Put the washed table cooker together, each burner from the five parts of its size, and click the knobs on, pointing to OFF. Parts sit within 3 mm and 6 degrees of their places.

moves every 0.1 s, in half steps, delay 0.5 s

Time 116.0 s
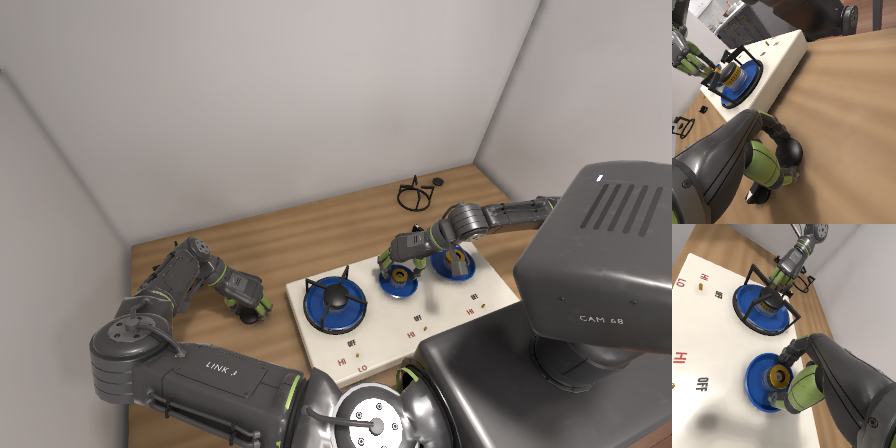C548 R544673366500600500401500514047t515516625i524578625m506578625r490541565l478540559e642632382 L452694349500600500401500514043t515483625i524425626m506425626r491460561l479460556e437612291

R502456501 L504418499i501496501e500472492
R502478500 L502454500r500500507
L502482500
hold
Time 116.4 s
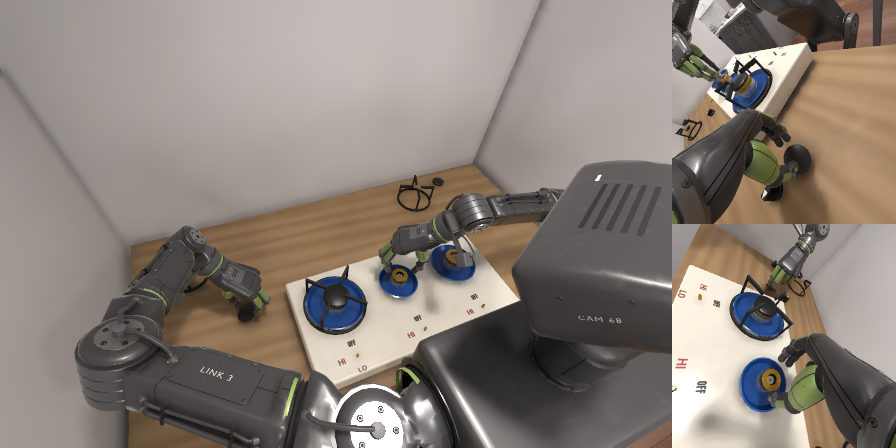C548 R544665366500600500401500514047t515516625i524578625m506578625r490540566l479539560e642627383 L452683349500600500401500514026t516472623i523431625m506432624r490460558l479460553e436608288

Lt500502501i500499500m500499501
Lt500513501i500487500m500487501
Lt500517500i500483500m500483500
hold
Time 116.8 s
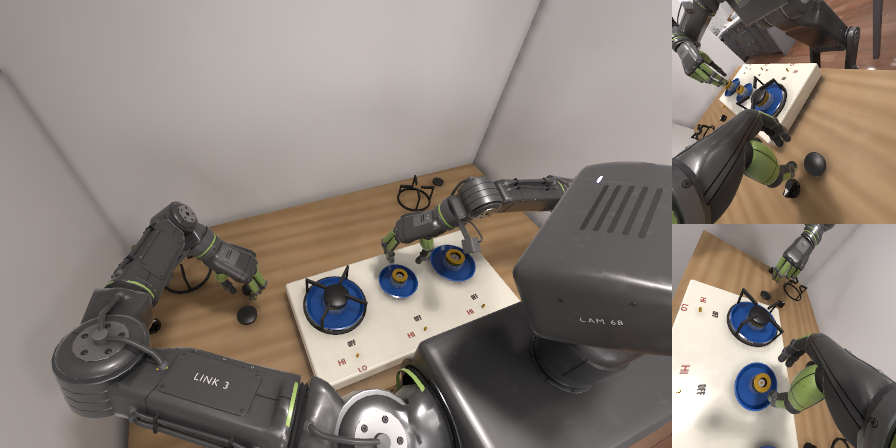C548 R544656366500600499401501514047t515516625i524578625m506578625r490540566l479539560e640622384 L452667349500600500401500514032t515476624i524429625m506429625r490460565l479461559e436602285

hold
hold
hold
hold
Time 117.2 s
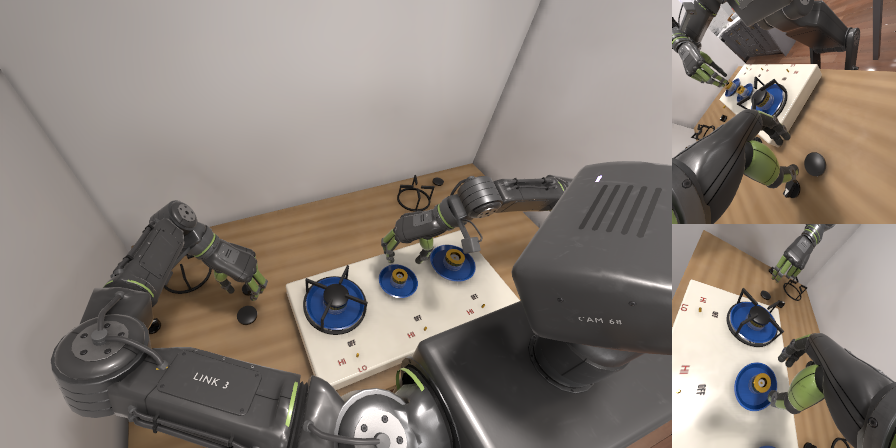C548 R544656366501600499401501514047t515516625i524578625m506578625r490540566l479539560e640622384 L452667349500600500401500514047t515484625i524422626m506422626r490460566l479461560e436602285

hold
L502504500
L502516500
L500532498
L500548498
L500556498
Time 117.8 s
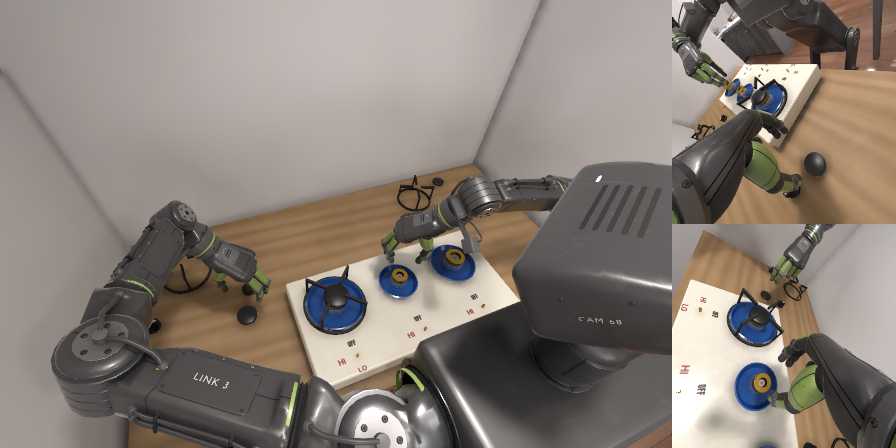C548 R544656366501600499401501514047t515516625i524578625m506578625r490540566l479539560e640622384 L452667349500600500401500514068t515494624i524412626m506412625r490460566l479461560e436602285

L500552498
L500542500e503512514
L500530500
L502516500
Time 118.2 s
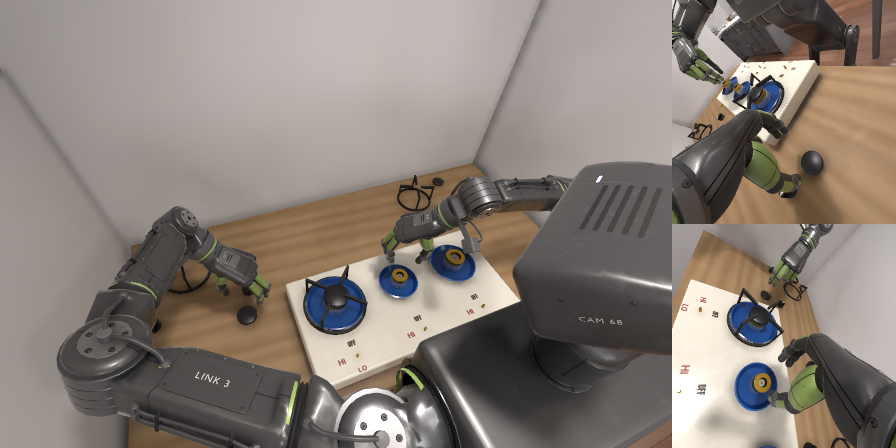C548 R544656366501600499401501514047t515516625i524578625m506578625r490540566l479539560e640622384 L451672349500600500401500514068t515494624i524412626m506412625r490460566l479461560e436604285

L501506498500500500500
hold
L502498500
hold
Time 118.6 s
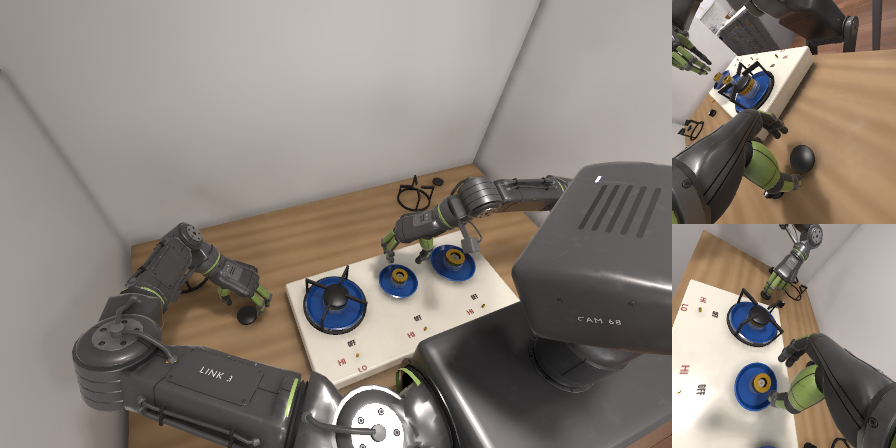C548 R544656366501600499401501514047t515516625i524578625m506578625r490540566l479539560e640623384 L451683349500600500401500514068t515494624i524412626m506412625r490460566l479461560e436608288

hold
L501500498
L501510496
L499524496
L499530496
L501530498t500492500i500505500m500506500
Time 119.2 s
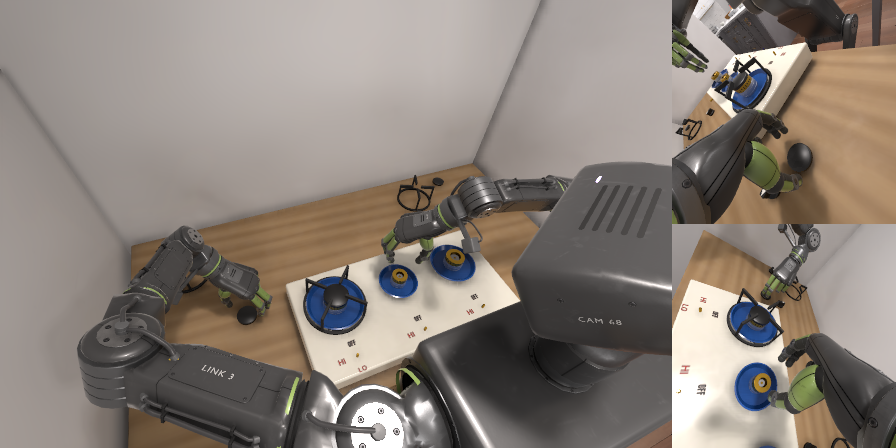C548 R544656366501600499401501514047t515516625i524578625m506578625r490540566l479539560e640622384 L451685349500600500401500514068t515494624i524412626m506412625r490460566l479461560e436609289

L504522499t500486500i500511500m500512500
L504512499t500487500i500511500m500512500
L502504500t500490500i500512500m500511500
Lt501500500i500499500m500499500l500500499
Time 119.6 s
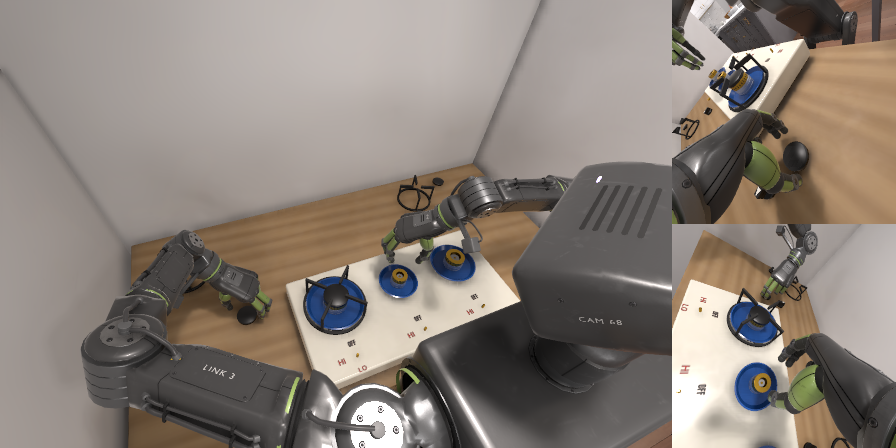C548 R544656366501600499401501514047t515516625i524578625m506578625r490540566l479539560e640622384 L450689349500600500401500514068t515494624i524412626m506412625r490460566l479461560e437610289

Lt501495499i500499499m500500499r500500498l500500498
Lt501489498i499501499m500502498r500500497l501500497
Lt501489498i499504499
Lt500487498i499509499m500508498r500500497l501499497
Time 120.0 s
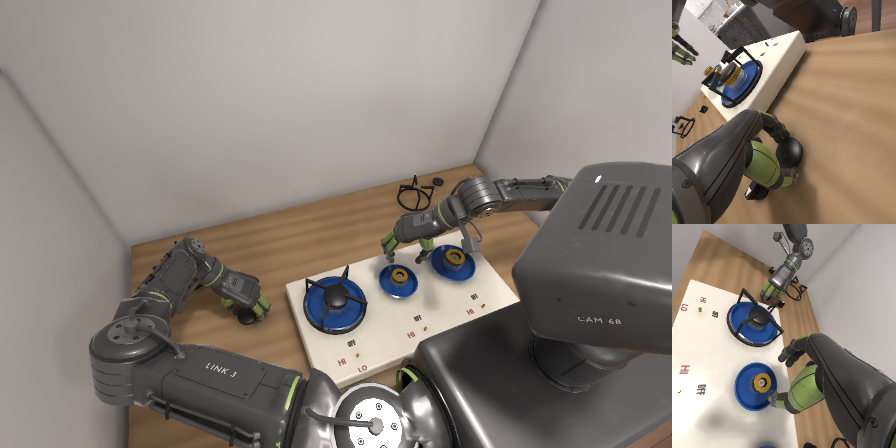C548 R544656366501600499401501514047t515516625i524578625m506578625r490540566l479539560e640623384 L450693349500600500401500514046t515483624i524422626m506423625r490460566l479461560e437613290

Lr500500497
Lm500508499l500500498
L501494498r500500497l500500498
L501484498l500500498
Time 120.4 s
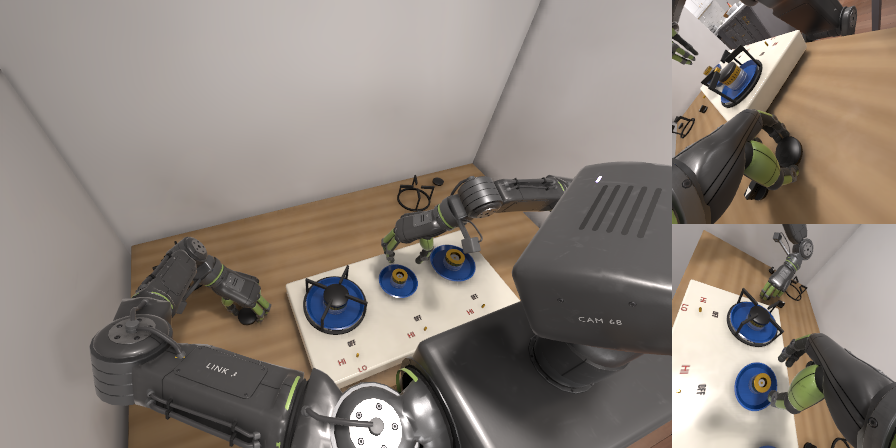C548 R544656366501600499401501514047t515516625i524578625m506578625r490540566l479539560e640623384 L450694349500600500401500514045t515481624i524421625m506422625r490460564l479461558e437613291

L502468500
Re500502500 L504446501i500507500r500499498l500499498e498474492
L504428499e498466490
L503416497e498466482
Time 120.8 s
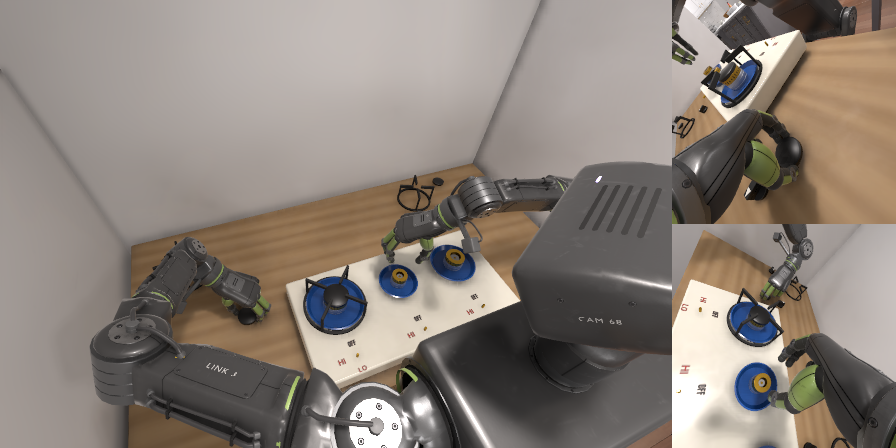C548 R544656366501600499401501514047t515516625i524578625m506578625r490540566l479539560e640623384 L450694349500600500401500514044t515481624i523423625m506424625r490460561l479460555e437613291

L502412500r499499499l500499499e499470486
L502422500e500474492
L502434500
L504454499r500499499
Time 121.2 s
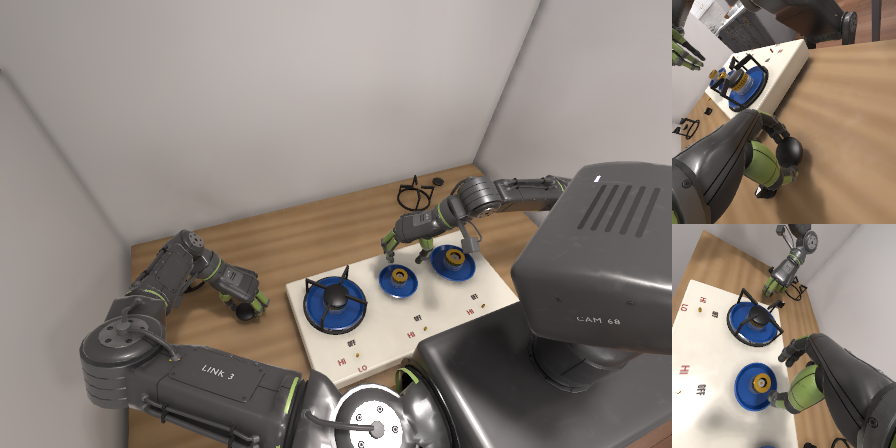C548 R544656366501600499401501514047t515516625i524578625m506578625r490540566l479539560e640623384 L450686349500600500401500514044t515482624i524423625m506424625r490459558l479460552e436610289

L504468499
L503482497
hold
L502496500
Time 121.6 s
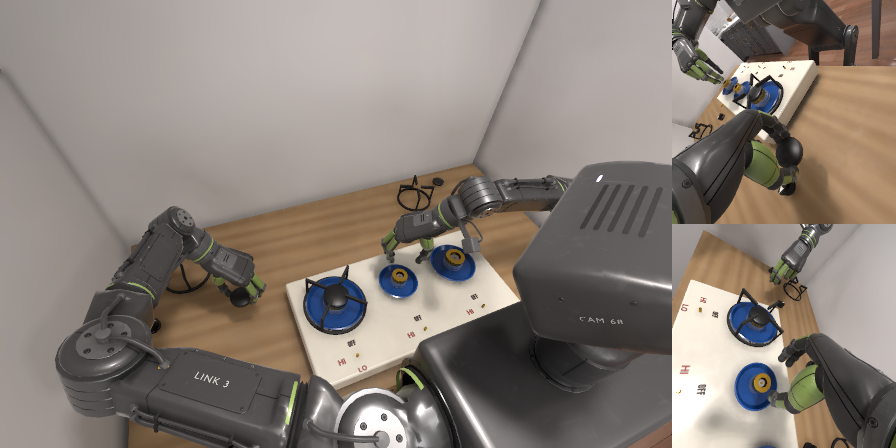C548 R544656366501600499401501514047t515516625i524578625m506578625r490540566l479539560e640623384 L450669349500600500401500514043t515482624i524423626m506424625r490458557l478459551e436603285

hold
B500499500
B503491500
B507477500
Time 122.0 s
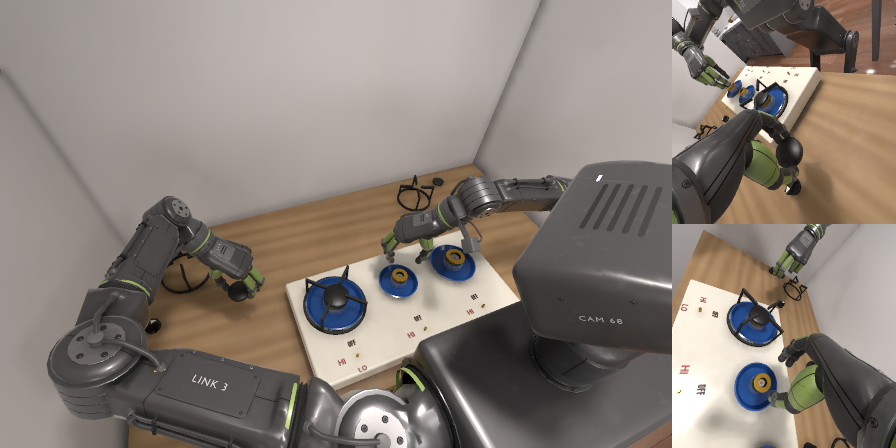C548 R544656366501600499401501514047t515516625i524578625m506578625r490540566l479539560e640623384 L450663349500600500401500514043t515482624i524423626m506424625r490458556l478458551e436601284

L509496504500500500500 B511462501
B513453501
B515449500
B514453500
B511463501
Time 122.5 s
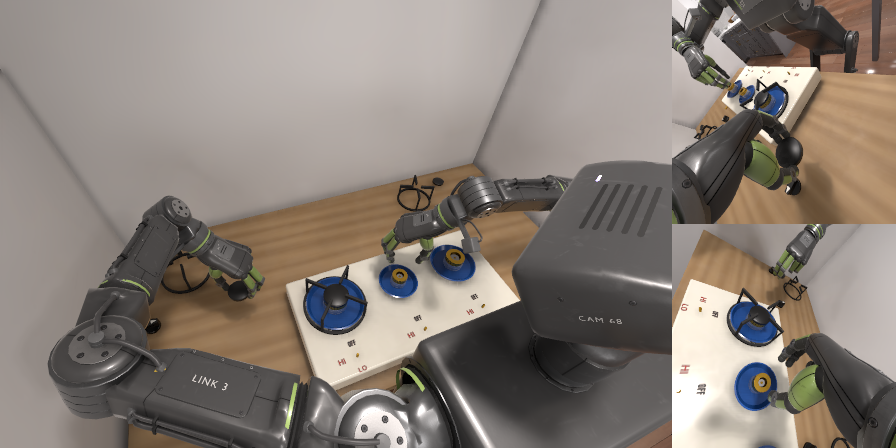C548 R544656366501600499401501514047t515516625i524578625m506578625r490540566l479539560e641623385 L450664349500600500401500514043t515482624i524423626m506424625r490458556l478458551e437601285

B506478501
hold
hold
hold
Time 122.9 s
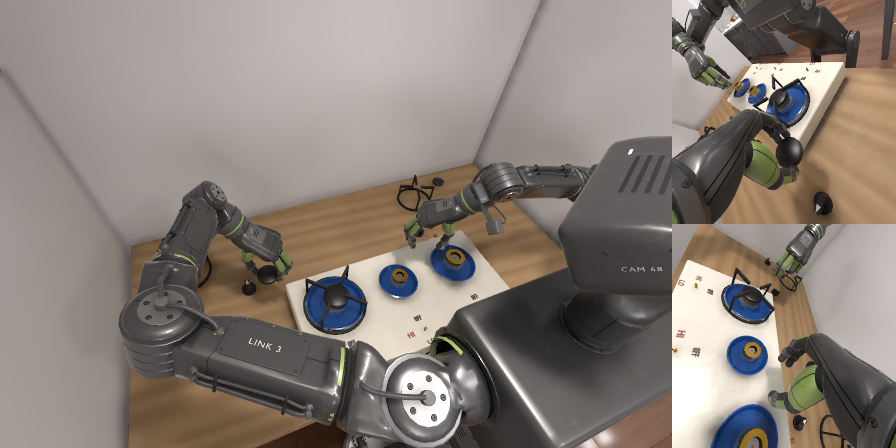C548 R561656380500600498401501514047t515516625i524578625m506578625r490540566l479539560e658623397 L468663362500600500401500514043t515482624i524423626m506424625r490458556l478458551e452601297

hold
L510494506
hold
hold
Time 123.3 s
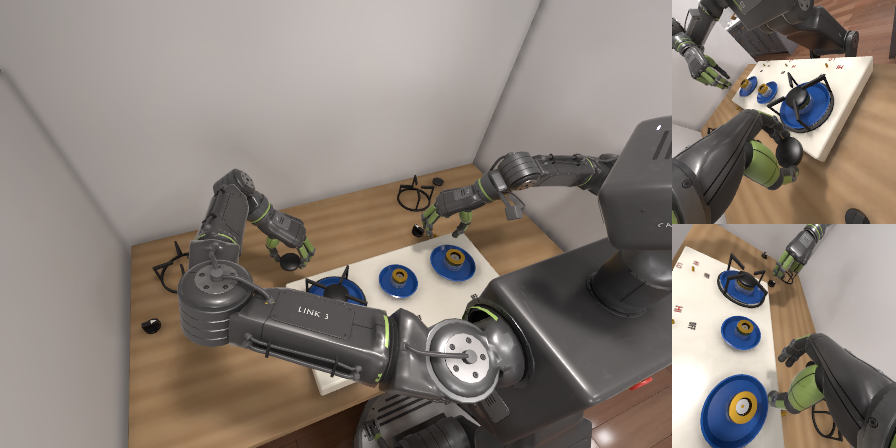C548 R570656387500600498401500514047t515516625i524578625m506578625r490540566l479539560e665622405 L476663369500600500401500514043t515482624i524423626m506424625r490458556l478458551e461602303

hold
hold
hold
R489498513500498500500 L510480500500502500500
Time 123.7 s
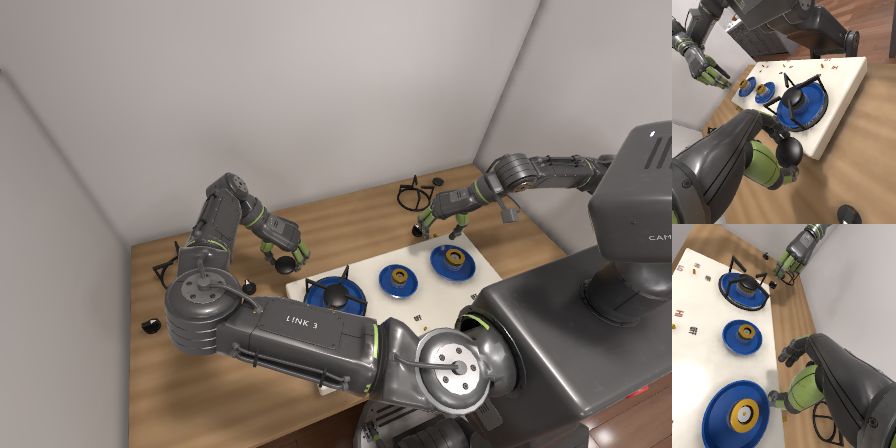C548 R568656385501600499401501514047t515516625i524578625m506578625r490540566l479539560e665623404 L474664367501600500401501514043t515482624i524423626m506424625r490458556l478458551e461601303

R474498531500496500500 L523464503500504500500
R467498553500494500500 L549456507500506500500
R466496574500492502500 L572458510500508500500
R475494592500488502500 L593466513500512500500e508480527
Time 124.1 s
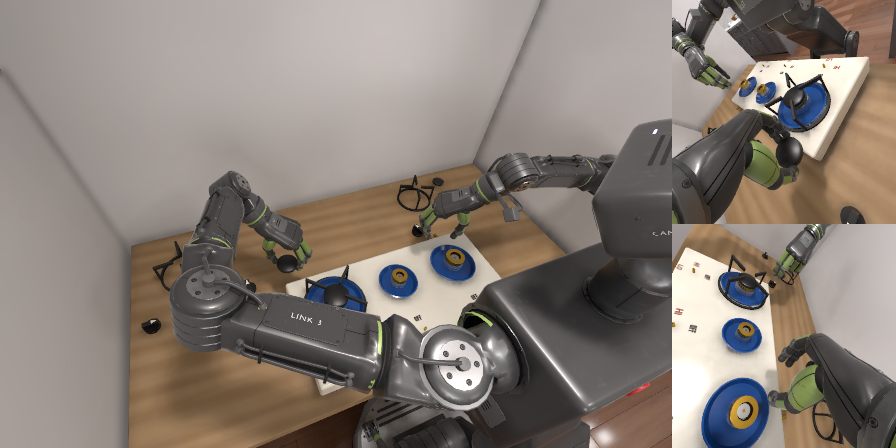C548 R569656386501600499401501514047t515516625i524578625m506578625r490540566l479539560e665623404 L475663368500600500401500514043t515482624i524423626m506424625r490458556l478458551e461601303

R487494602500484502500 L604474512500516500500e512476534
R505494606502482501500 L606482514500520500500e515482546
R519494606502482501500 L606488514500522500500e519486553
R532494601502482501500 L606494514500524500500e525486564
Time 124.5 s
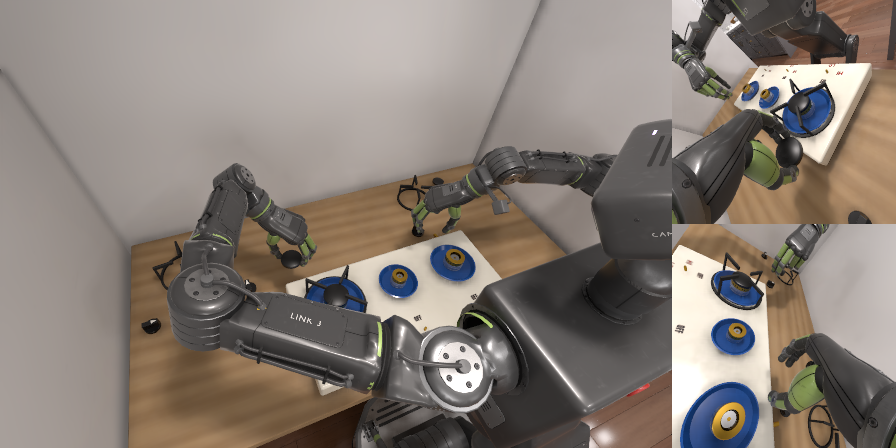C548 R564656392501600498401501511047t515516625i524578625m506578625r490540566l479539560e661623405 L480658368501600500401501517043t515482624i524423626m506424625r490458556l478458551e461600303

R545496592502484500500 L606496512500528500500e531488569
R553496576502490500500 L606498512501532498500e536492576
R554496555500494502500 L608500511501534498500e544494580
R547496534500496502500 L606504512500532500500e553496584
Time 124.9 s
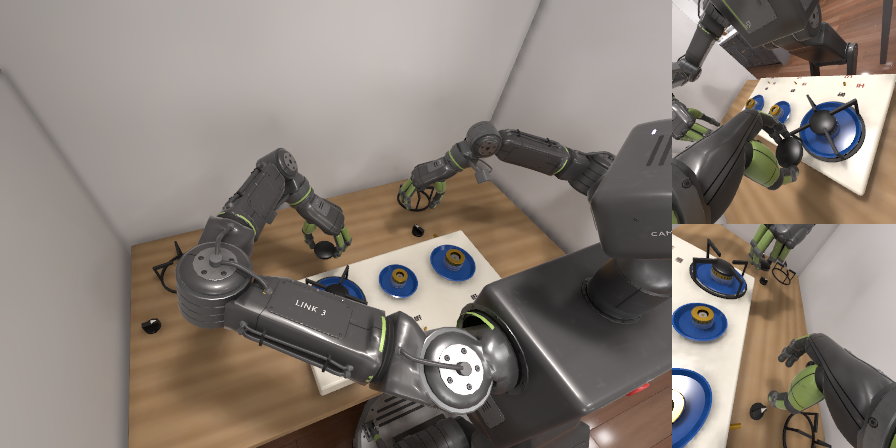C548 R560656410501600498400501502047t515516625i524578625m506578625r490540566l479539560e658623406 L498653371500600500403500526043t515482624i524423626m506424625r490458556l478458551e464595310

R535498518502498500500 L606506512500530500500e561500584
R518500506 L604508512500528500500e564504577
L604510512502526500500e571506576
L602514513501522498500e574508569
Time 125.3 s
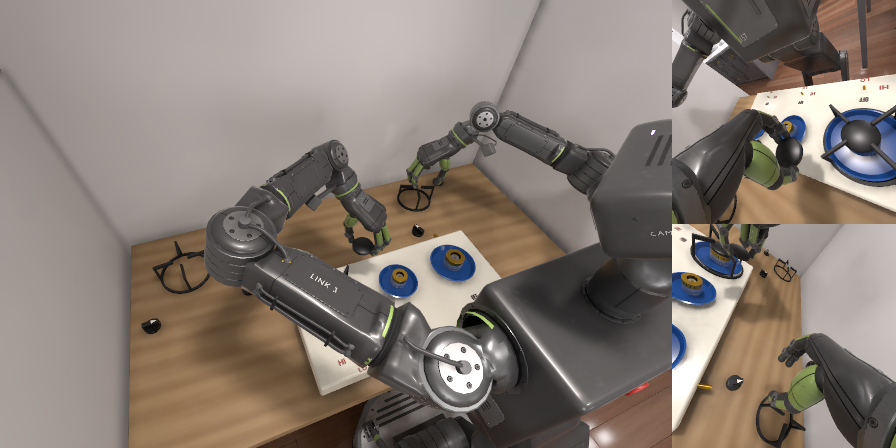C548 R568655434500600499401500490047t515516625i524578625m506578625r490540566l479539560e658622406 L523652374500600500412500547043t515482624i524423626m506424625r490458556l478458551e470592324

R499496496 L601516511500518498500
L599520511500514500500e574534559
L595524510502512500500e575544554
L580526508502510500500e567534542
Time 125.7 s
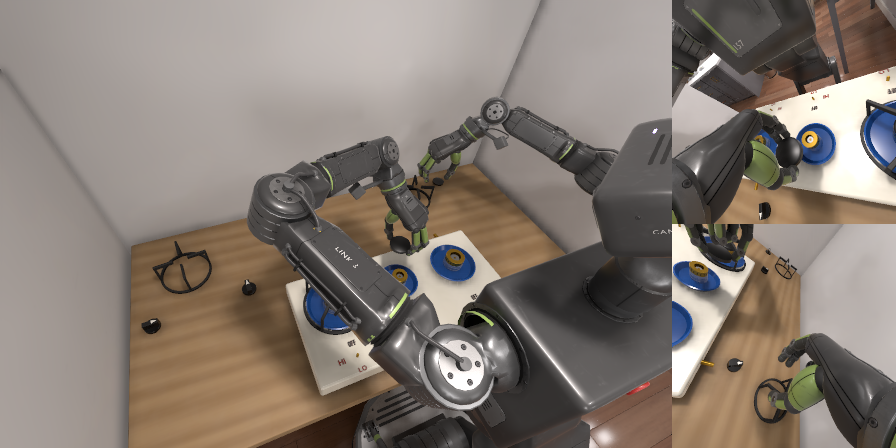C548 R576655439500600499401500488047t515516625i524578625m506578625r490540566l479539560e661622405 L546654377499600499425500566043t515482624i524423626m506424625r490458556l478458551e483592341

L563526506502506500500e556524530
L538524503e537518518
R497498497 L518518500e521512509
L505510497
